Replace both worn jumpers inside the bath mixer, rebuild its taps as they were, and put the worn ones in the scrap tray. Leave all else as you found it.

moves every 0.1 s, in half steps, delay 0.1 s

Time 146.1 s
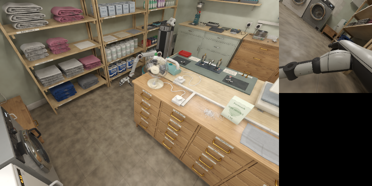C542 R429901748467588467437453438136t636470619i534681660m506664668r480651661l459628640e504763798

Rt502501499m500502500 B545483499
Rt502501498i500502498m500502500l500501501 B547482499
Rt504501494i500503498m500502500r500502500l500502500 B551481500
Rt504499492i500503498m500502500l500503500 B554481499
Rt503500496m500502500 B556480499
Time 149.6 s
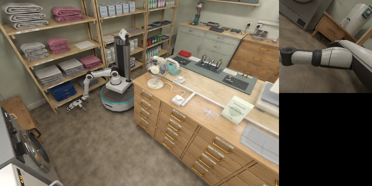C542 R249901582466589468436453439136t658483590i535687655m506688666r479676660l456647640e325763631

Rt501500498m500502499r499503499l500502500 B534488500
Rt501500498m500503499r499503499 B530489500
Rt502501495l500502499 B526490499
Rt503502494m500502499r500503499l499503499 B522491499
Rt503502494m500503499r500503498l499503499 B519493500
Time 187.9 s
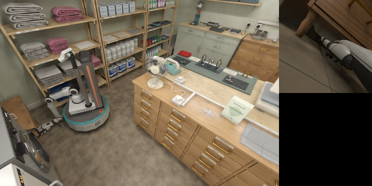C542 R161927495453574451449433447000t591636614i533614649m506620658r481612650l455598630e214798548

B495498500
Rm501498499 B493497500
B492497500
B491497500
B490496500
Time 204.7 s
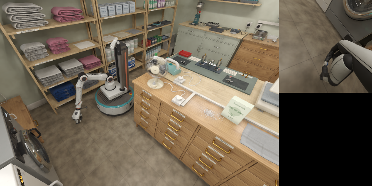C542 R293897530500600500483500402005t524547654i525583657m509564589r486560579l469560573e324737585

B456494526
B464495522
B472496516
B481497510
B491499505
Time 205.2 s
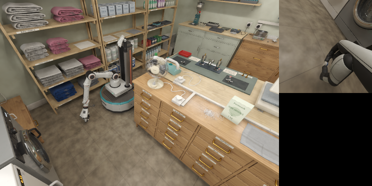C542 R317896537499600500491500400005t524547654i525583657m509564589r486560579l469560573e345737595

B497500502
B497500500
B492500500
B487500500
B483500500
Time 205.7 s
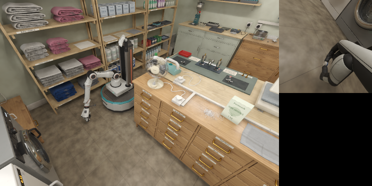C542 R320897539500600500492500400005t524547654i525583657m509564589r486560579l469560573e348737597

B479499500
B476499500
B472499500
B468499501
B464499501
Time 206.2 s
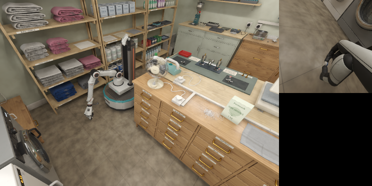C542 R329897548500600500492500400005t524547654i525583657m509564589r486560579l469560573e357737606

B461499500
B458499500
B454499501
B450499501
B448499500
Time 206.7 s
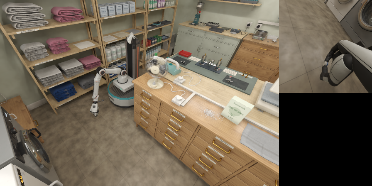C542 R346897564500600500492500400005t524547654i525583657m509564589r486560579l469560573e373737621

B445498500
B442498501
B441498501
B438499500
B435498500
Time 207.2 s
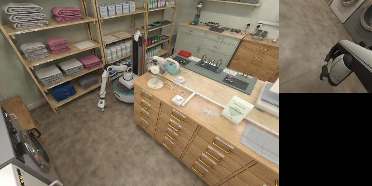C542 R368897587500600500492500400005t524547654i525583657m509564589r486560579l469560573e394737643

B433498501
B431498501
B431498501
B428498501
B426498501
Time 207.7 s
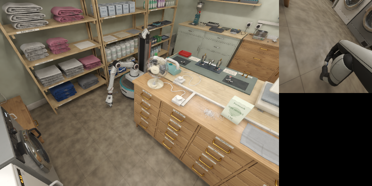C542 R394897613500600500492500400005t524547654i525583657m509564589r486560579l469560573e420737669

B427498501
B426498501
B426498500
B425498500
B425498501
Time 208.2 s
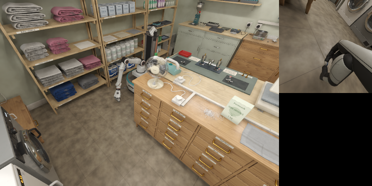C542 R423897643500600500492500400005t524547654i525583657m509564589r486560579l469560573e449737699

B424498501
B426498501
B426498501
B427498501
B429498501
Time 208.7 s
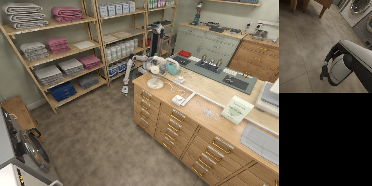C542 R452896672500600500493500400005t524547654i525583657m509564589r486560579l469560573e477737728

B430498501
B432498500
B433498500
B433498501
B436498501
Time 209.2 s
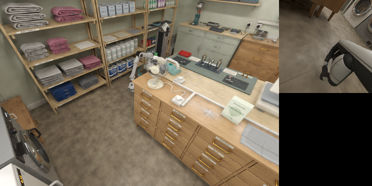C542 R479897700500600500493500400005t524547654i525583657m509564589r486560579l469560573e504737756

B439499500
B443499500
B445498501
B446498501
B449499501
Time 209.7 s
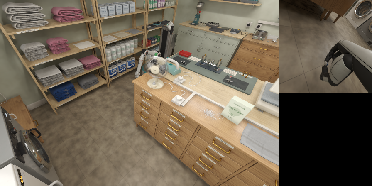C542 R501897723500600500493500400005t524547654i525583657m509564589r486560579l469560573e527737780

B452499500
B457499500
B460499501
B463499501
B466499500
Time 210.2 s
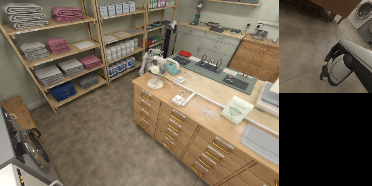C542 R519897741500600500494500400005t524547654i525583657m509564589r486560579l469560573e545737799

B471499500
B474499500
B478499500
B482500500
B486500500
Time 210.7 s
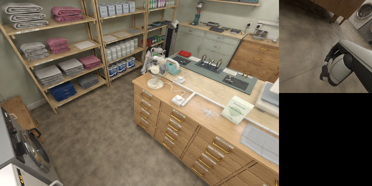C542 R529897751500600500494500400005t524547654i525583657m509564589r486560579l469560573e556737810

B490500500
B494499500
hold
hold
hold
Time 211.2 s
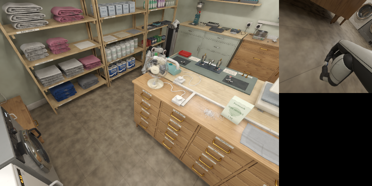C542 R531897754500600500494500400005t524547654i525583657m509564589r486560579l469560573e559737814

R496494500
R487490501501502502500
R470478501502506506500
R455466501501510508500
R438450501503514512500
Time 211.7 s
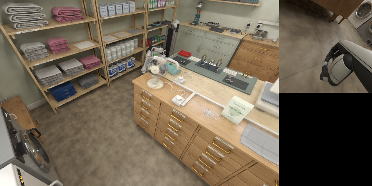C542 R526893754497600501491500400005t524547654i525583657m509564589r486560579l469560573e559735814

R429442507505516513500
R424434509505518513500
R423430512505520513500
R429428516505518513500
R430426520505518513500
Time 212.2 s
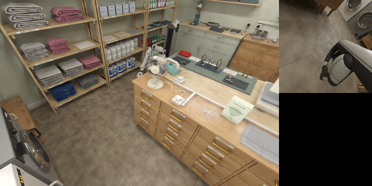C542 R506877757487599506474502403005t524547654i525583657m509564589r486560579l469560573e561725820

R431424521505520513500
R434422524505520513500
R440420528505520511500
R442420532505520511500
R445418535504522509500
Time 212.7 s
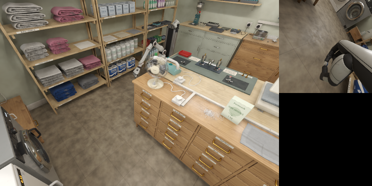C542 R488856765478597513456502410005t524547654i525583657m509564589r486560579l469560573e566714827

R448414536504522509500
R452412541504522509500
R457414543506522509500
R462412545505522507500
R467410546502522506500
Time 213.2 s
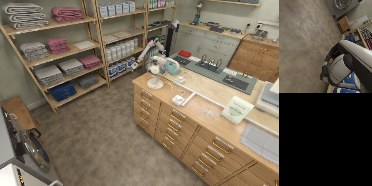C542 R474833776474594521439500421005t524547654i525583657m509564589r486560579l469560573e572704834

R471408551502522506500
R476410553502522506500
R481410553502524506500
R487412553502524504500
R491410558502524504500
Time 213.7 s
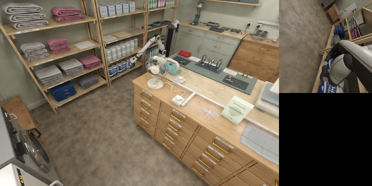C542 R468809790475593527423497436005t524547654i525583657m509564589r486560579l469560573e581694843

R497412557501524502500
R504412557500524500500
R509410559500524500500
R516414560500522500500
R520414561497524499500
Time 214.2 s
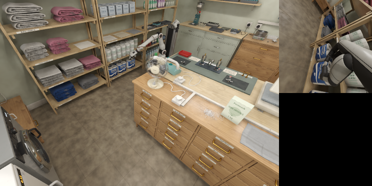C542 R469785807480593530411496455005t524547654i525583657m509564589r486560579l469560573e592687852

R526416559497524497500
R532418558497524497500
R538418558496522495500
R544422556494522496500
R550422555493522494500
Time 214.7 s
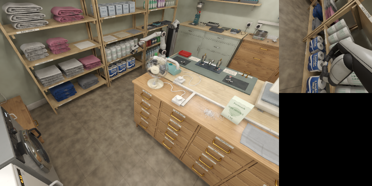C542 R478763822488595528403495476005t524547654i525583657m509564589r486560579l469560573e606682861

R556426553493522494500
R560430547491522493500
R560436542491520493500
R550448534493514492500
R543460526495512493500
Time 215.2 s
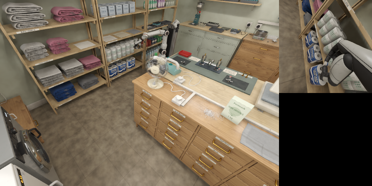C542 R494744835497598520400498495005t524547654i525583657m509564589r486560579l469560573e623681869

R528476515498508494500
R514486507
hold
hold
hold
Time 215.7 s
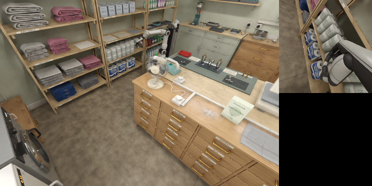C542 R499739838500598518400500499005t524547654i525583657m509564589r486560579l469560573e628681871

hold
hold
R502496499
R502490499e503490501
R501482502e503482501
R501476502e500476500
